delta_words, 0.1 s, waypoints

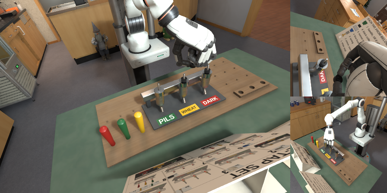R 136 317 448, 2 100 0, 95 -2 -30, 6, tips 24 47 154, 26 84 156, 9 64 89, -14 60 80, -31 59 73. Base. Camera 518, -10 70 71, 99 14 0

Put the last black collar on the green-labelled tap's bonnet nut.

R left 31 up 1 near 11 tipright 1 close 6t500505498i501495498m500500500r500501500l501499501 B500501500
